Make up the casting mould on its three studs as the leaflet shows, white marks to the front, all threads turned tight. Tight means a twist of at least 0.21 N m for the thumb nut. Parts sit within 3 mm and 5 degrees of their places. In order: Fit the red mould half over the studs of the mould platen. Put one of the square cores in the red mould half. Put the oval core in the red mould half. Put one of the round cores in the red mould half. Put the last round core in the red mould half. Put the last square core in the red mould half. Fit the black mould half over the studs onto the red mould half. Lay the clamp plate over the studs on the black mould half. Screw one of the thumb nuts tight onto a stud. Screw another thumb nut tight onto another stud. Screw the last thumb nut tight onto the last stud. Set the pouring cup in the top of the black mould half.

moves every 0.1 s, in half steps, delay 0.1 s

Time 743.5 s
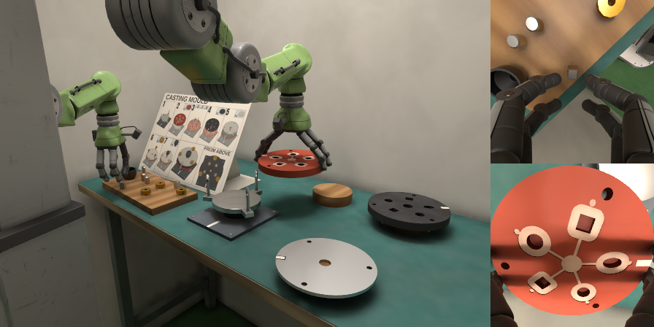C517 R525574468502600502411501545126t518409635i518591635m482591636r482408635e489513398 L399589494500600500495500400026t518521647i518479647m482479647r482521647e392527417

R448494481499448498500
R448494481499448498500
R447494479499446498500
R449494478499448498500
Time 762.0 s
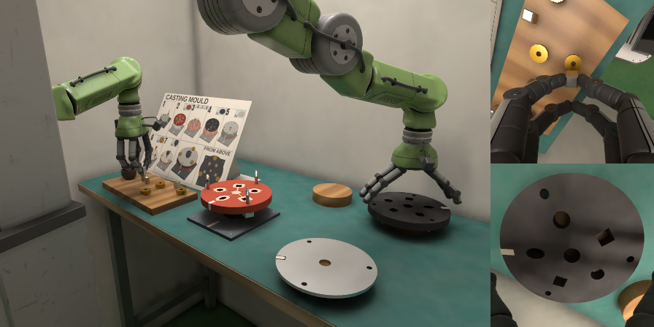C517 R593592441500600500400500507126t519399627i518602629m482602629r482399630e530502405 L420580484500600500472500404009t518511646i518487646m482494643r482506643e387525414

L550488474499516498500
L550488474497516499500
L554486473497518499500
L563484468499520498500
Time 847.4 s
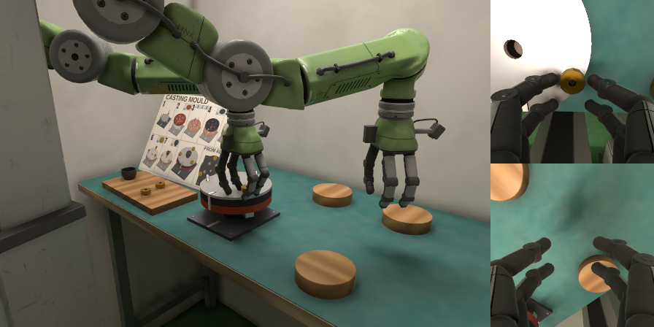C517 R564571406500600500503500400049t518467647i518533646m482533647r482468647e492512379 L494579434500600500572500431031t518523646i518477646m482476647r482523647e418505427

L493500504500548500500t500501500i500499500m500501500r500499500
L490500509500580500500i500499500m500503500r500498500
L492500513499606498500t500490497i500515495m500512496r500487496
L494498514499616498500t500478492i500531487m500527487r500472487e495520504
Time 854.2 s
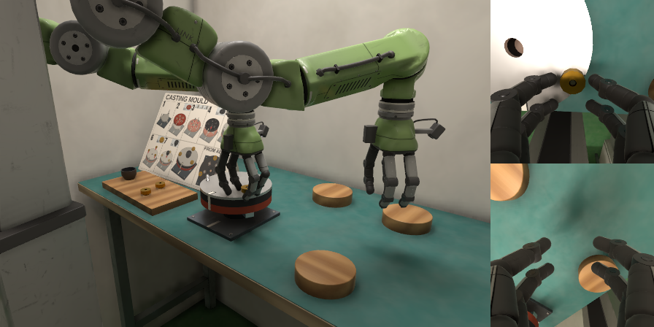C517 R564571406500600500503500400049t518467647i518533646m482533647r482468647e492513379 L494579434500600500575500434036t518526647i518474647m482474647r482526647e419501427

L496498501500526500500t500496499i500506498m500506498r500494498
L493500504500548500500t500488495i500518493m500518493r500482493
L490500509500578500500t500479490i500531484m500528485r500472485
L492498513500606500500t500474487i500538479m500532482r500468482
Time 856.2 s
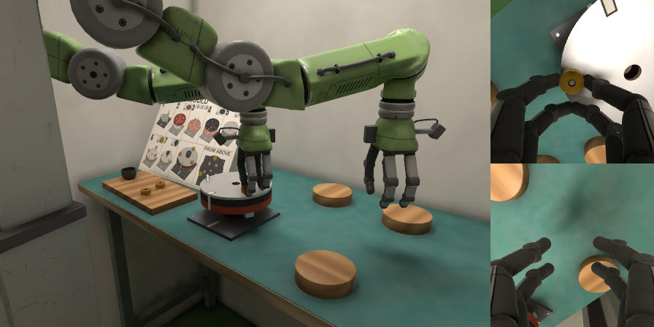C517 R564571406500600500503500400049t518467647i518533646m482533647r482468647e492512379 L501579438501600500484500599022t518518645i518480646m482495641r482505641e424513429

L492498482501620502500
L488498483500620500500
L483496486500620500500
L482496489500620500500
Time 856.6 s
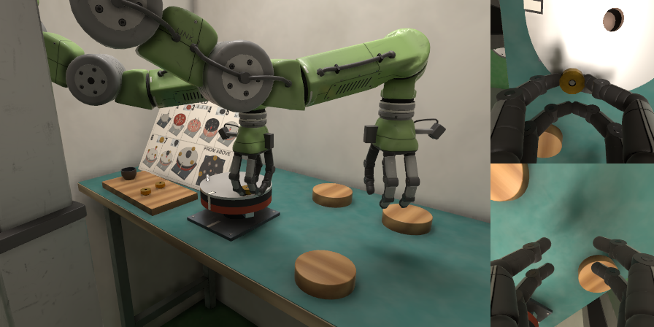C517 R564571406500600500503500400049t518467647i518533646m482533647r482468647e492512379 L500579434500600500567500574022t518518646i518481646m482495641r482505641e423516428

L481496491500620500500
L480496496500620500500
L479496500502622499500
L480496504502612499500
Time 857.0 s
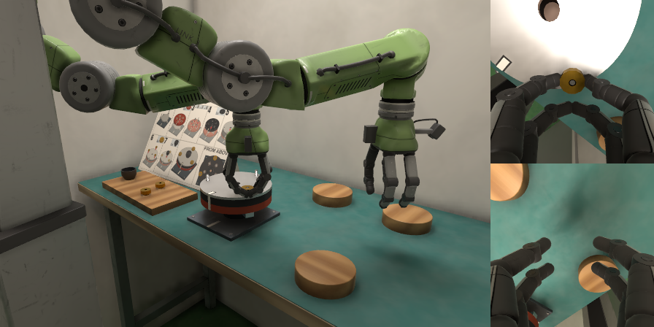C517 R564571406500600500503500400049t518467647i518533646m482533647r482468647e492512379 L497579432500600499600500505022t518518646i518481646m482495641r482505641e420519427

L487496504503570501500
L494496502501526502500
L496496501500504500500
hold
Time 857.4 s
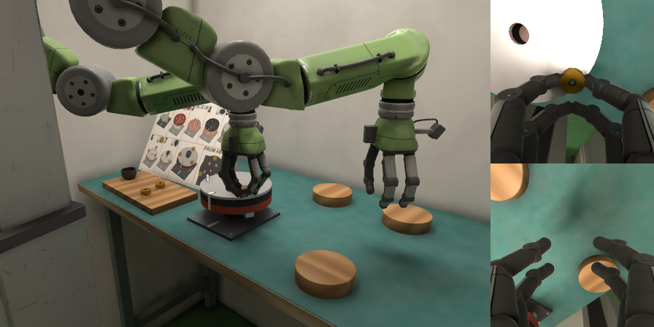C517 R564571406500600500503500400049t518467647i518533646m482533647r482468647e492512379 L495579433500600500588500452022t518518646i518481646m482495641r482505641e418521427

hold
L497496499502494499500t500480491i500530486m500517491r500483491
L500496500502488499500t500493497i500511496m500506497r500494497
L502496499500468500500t500501500i500499500m500499500r500501500
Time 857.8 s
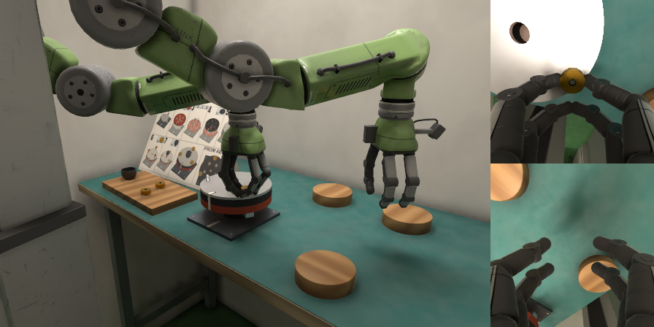C517 R564571406500600500503500400049t518467647i518533646m482533647r482468647e492512379 L495579433500600500589500455022t518519646i518481646m482495641r482505641e418521427

L506496498500444500500t500501500i500499500
L510498497500416500500t500501500i500498500m500499500r500501500
L512500498500394500500t500501500i500498500m500498500r500502500
L513500502500382500500t500505500i500495500m500492501r500508501
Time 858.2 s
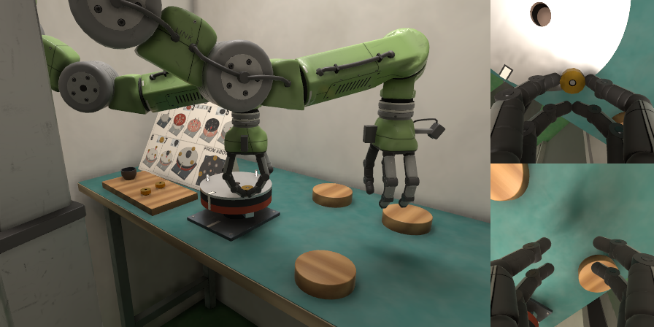C517 R564571406500600500503500400049t518467647i518533646m482533647r482468647e492512379 L497579433500600500600500502028t518522646i518478646m482493642r482508642e420519427

L513498507502380499500t501506500i500494500m500487503r500513503
L509498510502380499500t500504500i500496500m500486504r500514504
L508498512500380500500t501500500i500499500m500489503r500510503
L505498515499380498500t500499500m500493502r500506502
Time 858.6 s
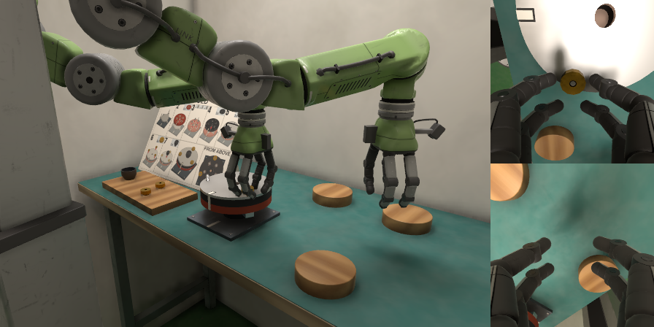C517 R564571406500600500503500400049t518467647i518533646m482533647r482468647e492512379 L500579434500600500561500580038t518527646i518473646m482480645r482521645e423516428

L501498516499380498500r500504501
L497500516500380500500m500498501
L495498516500380500500
L490498514500382500500m500499500
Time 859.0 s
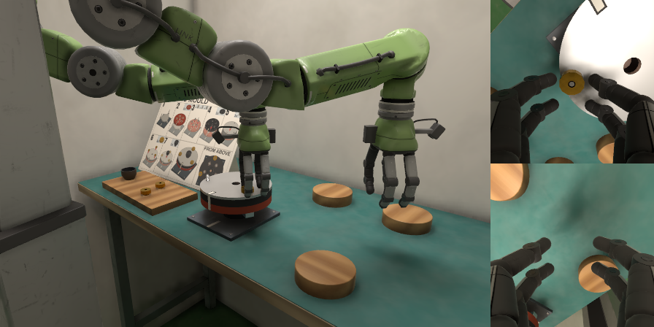C517 R564571406500600500503500400049t518467647i518533646m482533647r482468647e492512379 L501579438500600500475500597037t518526646i518474646m482475647r482525646e424512429

L487500510500382500500
L484500509500380500500
L482498508500380500500
L482498503500380500500
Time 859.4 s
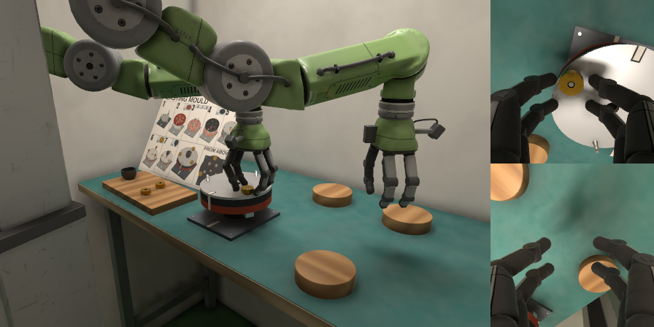C517 R564571406500600500503500400049t518467647i518533646m482533647r482468647e492512379 L498579441500600500409500541037t518526646i518474646m482474646r482526646e422509429

L481500500500380500500e487494498
L480500496500380500500e484496497
L483498493500380500500
L486498488500380500500
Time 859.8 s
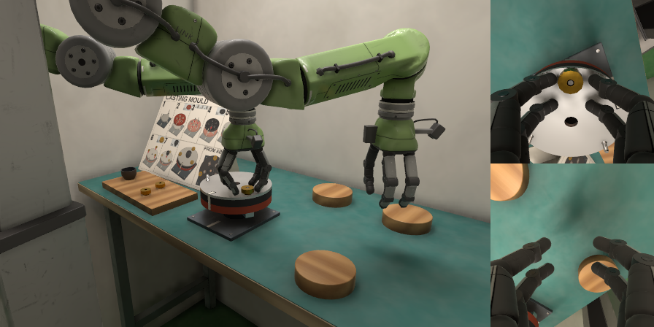C517 R564571406500600500503500400049t518467647i518533646m482533647r482468647e492512379 L495579440500600500411500455037t518526646i518474646m482474646r482526646e419508429

L487500485500380500500
L491498484500380500500
L493498483500380500500e494500495
L497498484500380500500e499504496
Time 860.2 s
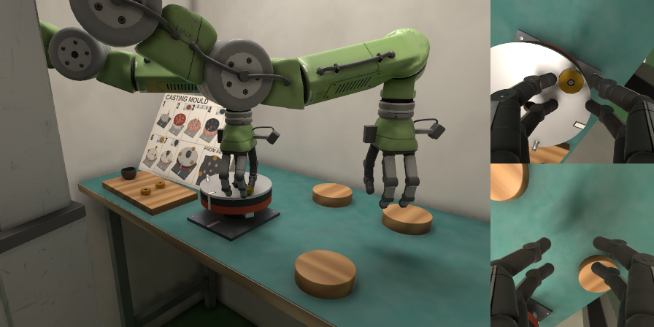C517 R564571406500600500503500400049t518467647i518533646m482533647r482468647e492512379 L493579437500600500480500402037t518526646i518474646m482474646r482526646e417504428

L501500483500380500500
L505498484500382500500e508492498
L507500487500388500500e510498497
L504498492500430500500e506500498
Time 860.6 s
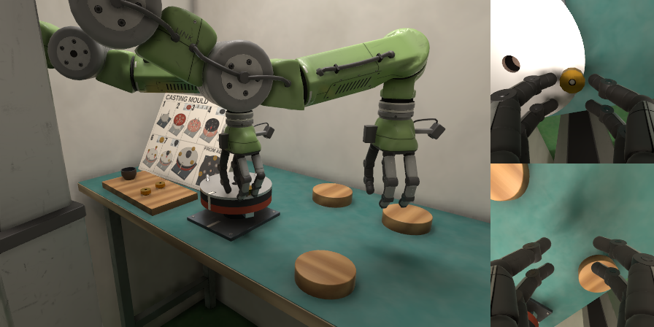C517 R564571406500600500503500400049t518467647i518533646m482533647r482468647e492512379 L494579434500600500563500422037t518526646i518474646m482474646r482526646e417504427

L501498497500474500500
hold
hold
L496498499500504500500t500498500i500502500m500502500r500498500
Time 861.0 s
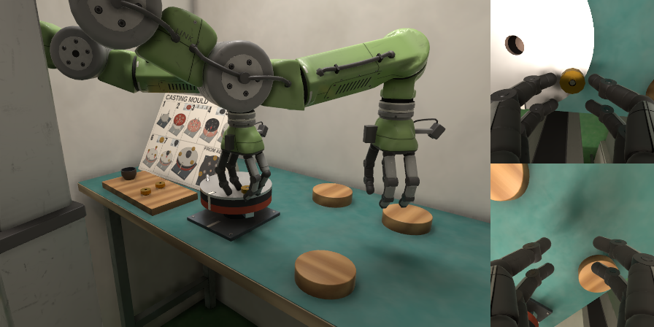C517 R564571406500600500503500400049t518467647i518533646m482533647r482468647e492512379 L494579434500600500578500438037t518526646i518474646m482474646r482526646e418504427

L496498499500512500500t500492500i500508500m500508500r500492500
L494498502500536500500t500496500i500503500m500502500r500498500
L491500505500560500500t500493498i500512497m500512497r500489497
L488500510500588500500t500484493i500525490m500524490r500476490
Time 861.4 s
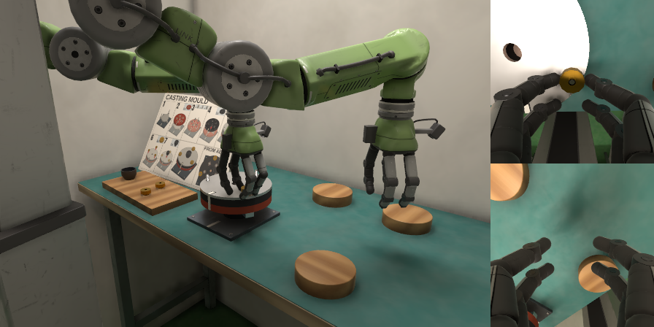C517 R564571406500600500503500400049t518467647i518533646m482533647r482468647e492512379 L494579434500600500565500424028t518521646i518478647m482479646r482521646e418504427

L492498513499608498500t500475488i500536481m500536481r500465481
L495498516499618498500t500475488i500536481r500472484
L498498515500620500500t500474488i500538480m500522488r500478488
L503496516500622500500
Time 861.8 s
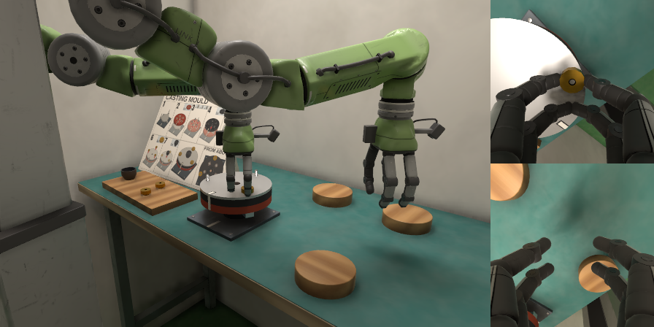C517 R564571406500600500503500400049t518467647i518533646m482533647r482468647e492512379 L492579437500600500491500400021t519518645i518481645m482495640r482505640e416507428

L506498513500620500500
L510498512499620498500i500538479m500522487r500478487
L511498509499620498500
L512498505500620500500
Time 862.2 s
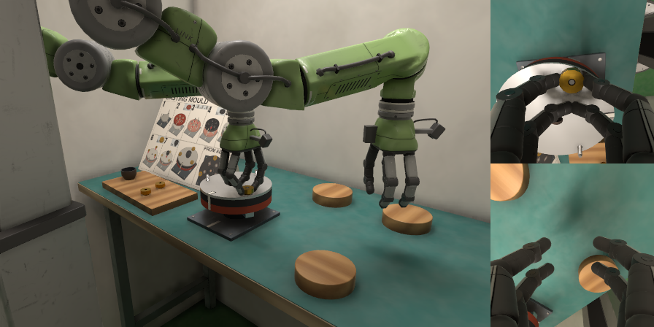C517 R564571406500600500503500400049t518467647i518533646m482533647r482468647e492512379 L494579441500600500416500445021t519518645i518481646m482495641r482505641e418509429

L515496500500620500500
L513498496500620500500
L512498492500620500500
L511496488500622500500
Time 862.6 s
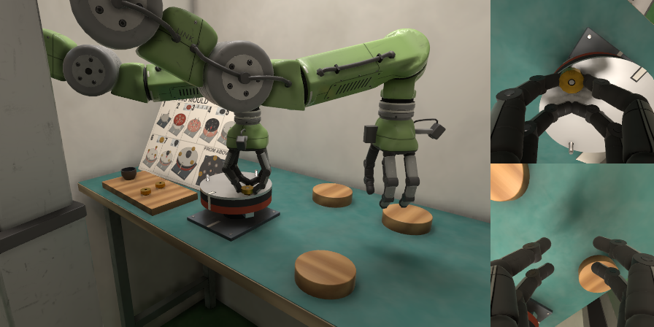C517 R564571406500600500503500400049t518467647i518533646m482533647r482468647e492512379 L498579441500600500405500531021t519517645i518480646m482495641r482505641e421512429

L508496485500622500500
L505498484500622500500
L503498482498620501500
L498496480500620500500
